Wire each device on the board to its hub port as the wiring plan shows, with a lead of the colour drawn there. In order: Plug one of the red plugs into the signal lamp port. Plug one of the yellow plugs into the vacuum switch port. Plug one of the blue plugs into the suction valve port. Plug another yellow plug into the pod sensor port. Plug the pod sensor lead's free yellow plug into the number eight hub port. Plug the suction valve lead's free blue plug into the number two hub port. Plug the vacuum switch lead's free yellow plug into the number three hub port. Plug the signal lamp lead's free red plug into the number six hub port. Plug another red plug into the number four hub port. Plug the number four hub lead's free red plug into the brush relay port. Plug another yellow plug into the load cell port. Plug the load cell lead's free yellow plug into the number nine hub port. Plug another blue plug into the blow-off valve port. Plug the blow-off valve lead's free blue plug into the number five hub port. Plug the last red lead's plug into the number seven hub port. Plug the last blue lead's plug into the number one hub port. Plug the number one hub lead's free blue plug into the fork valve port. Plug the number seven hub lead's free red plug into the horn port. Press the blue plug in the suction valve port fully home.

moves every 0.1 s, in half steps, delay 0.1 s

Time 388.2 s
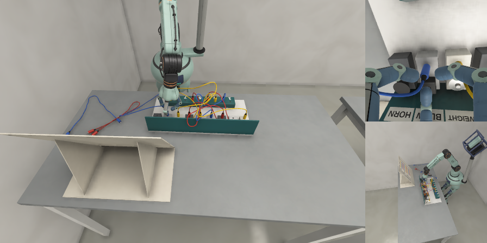C548 R476651403486599494575506434024t500481632i519511634m483510632e479537475

Rt500504501i494497499m503498501
R496500501503500497500t500504500m504498500
R492500500503500495500t500504500i495497499m504498500
Rt500504500i495497500m504498500
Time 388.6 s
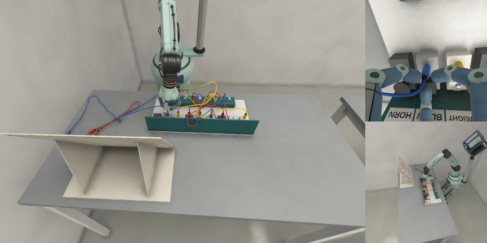C548 R475651403488599495575506434016t500484633i514508633m486508632e479537475

Rt500504500i495497500m504498500
R500500500t500504500i496497500m504497500
Rt500504500i495497500m504497500
R500502500t500505500i495497500m504497500
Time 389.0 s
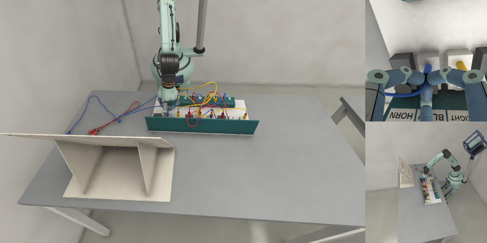C548 R475651403489599495575505435004t500490633i508504633m491505633e478537475

R500506500t500505500i495497500m505498500
R500514498t500502498i496498497m504498497
R500520498t500507495i490495492m509495493
R500522498t500510493i486492488m513492489
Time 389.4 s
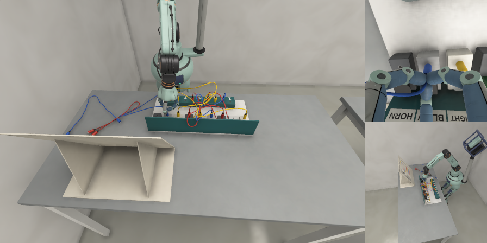C548 R475652403489599495575505434002t500491632i508504633m492505633e478538474

R498520500t500511493i485492488m514492489
R498516500
R498518500
hold
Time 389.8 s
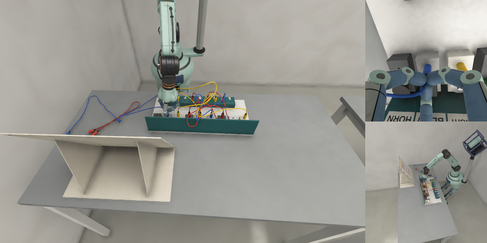C548 R475653402489599495575505434002t500491632i508504633m492505632e478538474

hold
R498522500
R498526500
R498528500
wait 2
R500512500t500508497i488493493m511493494
R500498500t500494506i502501503m497501504
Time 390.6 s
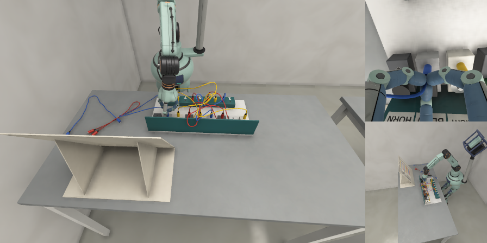C548 R475653402489599494575505434003t500491632i508505632m491505632e478538474

R500488500t500477510i521512509m480512510
R500480500t500473510i528516510m473516511
R502460500t500475506i525515507m476514507
R504442501i513508502m487507502
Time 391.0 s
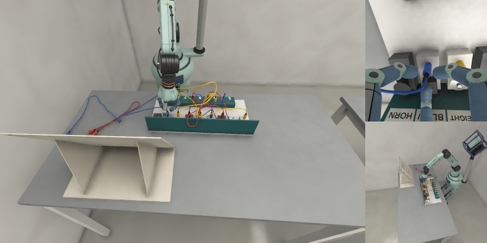C548 R475650403489599495575506435048t500469642i528516642m472516643e478536476

R505430503t500493501m495502500
R505430503t500498499
R504454501t500499499
hold
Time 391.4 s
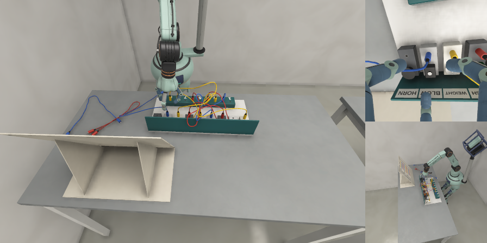C548 R476637403489599495575505434067t500459644i536521643m464520643e478532482

hold
hold
hold
hold
R490486518t500506496i489494489m511494489
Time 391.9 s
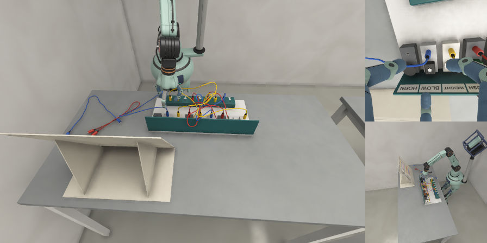C548 R476635403489599495575505435067t500459643i536521643m464520643e478532482

R479476538502500499500t500512490
R468480560507494489500t500512491i491494492m509495492
R460496575513488480500t500507494i492495497m508496497
R454510582516482475500t500503498i495497500m505497500
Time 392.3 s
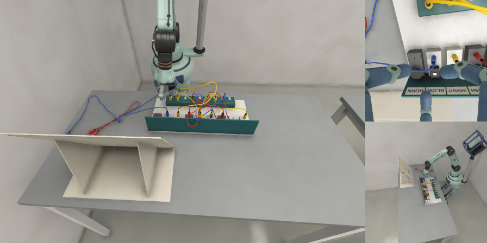C548 R472631411492600497577504436043t500470635i525515633m475514633e476528488

R451520587521480470500t500502499i495497500m505497500
R453530588522478468500t500505499
R454538586522476466500t500499499i497498499m503499499
R456546584524476467500t500501499i494496497m506497497
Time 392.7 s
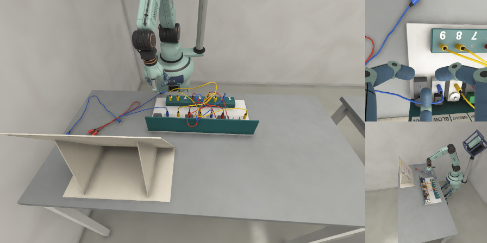C548 R463635429513599510585494448031t500474633i519511633m480511633e470525493

R459552581524476467500t500504500i499500500m501500500
R465558570522478468500t500505499i496498498m504498498
R474562560519480472500t500503500i503502501m498501501
R486560542515484481500t500501501
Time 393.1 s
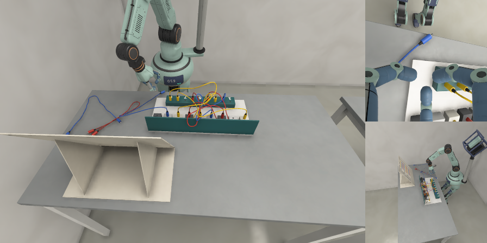C548 R455646447534589530590479461024t500478632i516509631m484510632e460531485

R496552526509490488500
R499530512m498501501
R499510504
hold
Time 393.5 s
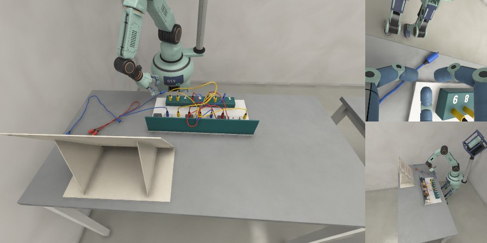C548 R453656454541583539590472466026t500479633i518511632m482511633e454538478

hold
R517510514500504500500
R534522528500508502500
R542526532500510502500
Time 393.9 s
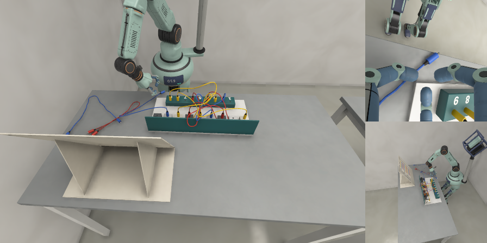C548 R454657455541583539590472465027t500479633i519511632m482511633e455537478

R538526529500508502500
R528530523500506500500
R517534514
R507532506
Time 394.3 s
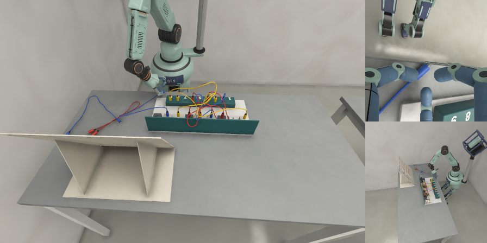C548 R462664462542583536588473460027t500479633i519511632m482511633e457538477

R501524502
R501518502
R500512500
R500508498
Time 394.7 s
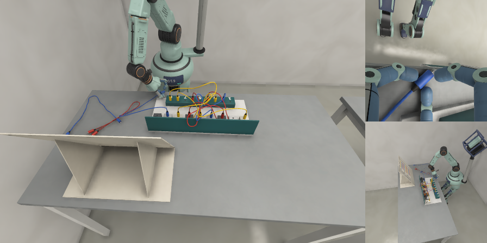C548 R463668462542583536588473460026t500479633i519511632m484511632e456540475

R500506498500500500500m497499501
Rm496498501
Rt500499500
R500506498t500505500i496498500m501496501
Rm502496500
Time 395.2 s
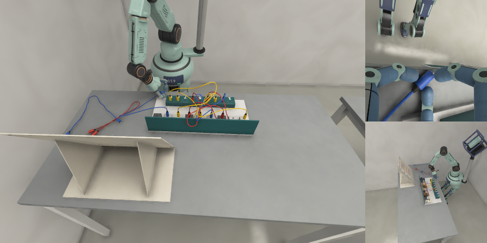C548 R463669462542584535588473460025t500479632i519511632m484511632e456539475

Ri496498500m503496500
Rt500504500i496498500m503497500
Ri496498501m501499501
Rt500500499i499499499m501499499
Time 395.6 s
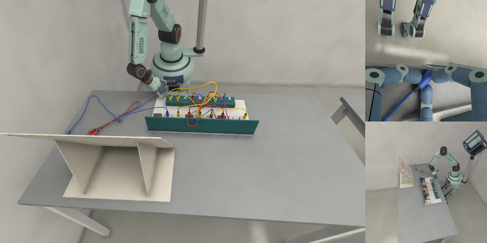C548 R463669462542584535588473460015t500485632i515509632m487508632e456540475

Rt500501498i496497497m504497497
hold
Ri496498498
hold
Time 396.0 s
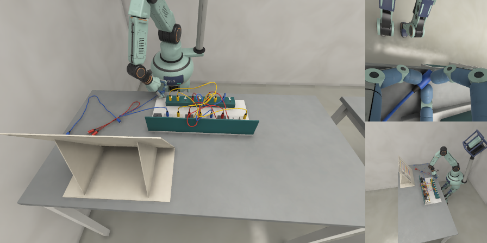C548 R463669462542583536588473460014t500485631i513507631m488508632e456540474

Rt500502499i498499500
hold
hold
R500496500
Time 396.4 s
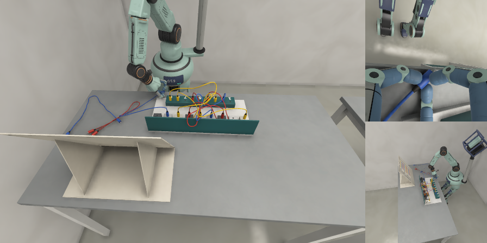C548 R463669462542583536588473460013t500485631i512507630m488508632e456540474

R500488500i499500501m503496497
R500476500t500504498i498499500m505495496
R500466500
R500458500m505494496
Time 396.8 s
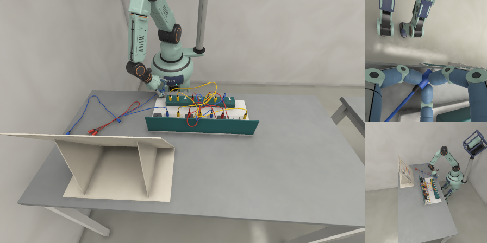C548 R463666462542583536588473460012t500485632i511506631m488508632e456538476

R500454500
R500470500t500505498
hold
hold
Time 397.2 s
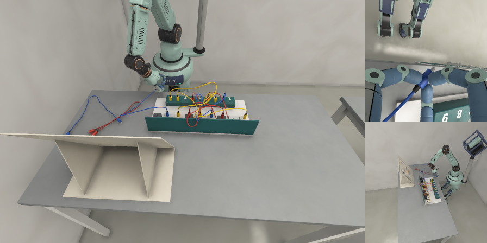C548 R463658462542584535588473460012t500485632i511506630m489508632e459533482

hold
Ri500500501m505493495
Ri505503502
Ri501500502
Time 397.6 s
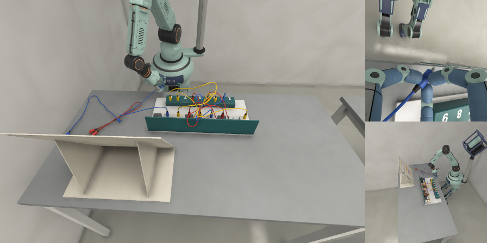C548 R463658462542583536588473460011t500485632i510506631m488508632e459534482

Ri497498501
Ri497498501
Ri497498501
Ri497498501
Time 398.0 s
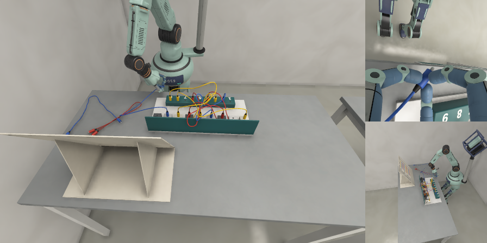C548 R463658462542583536588473460012t500485632i511506633m488508632e459534482

hold
hold
hold
hold
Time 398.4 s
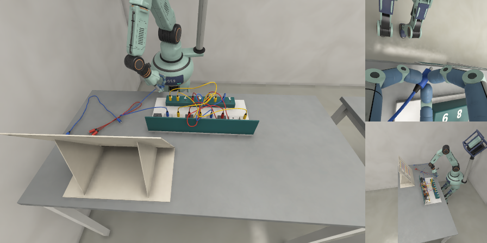C548 R463658462542583536588473460011t500485633i510506635m488507632e459534482

hold
R505474497i501501503
R510448490501500502500
R522436483506496512500
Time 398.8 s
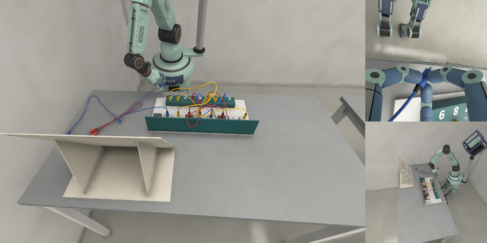C548 R464654461542583536588473460012t500485633i511506636m488507632e459532483

R537432474510492521500i501501503
R553436467511490533500
R561446465511490542500i501501503
R566456464504490546500
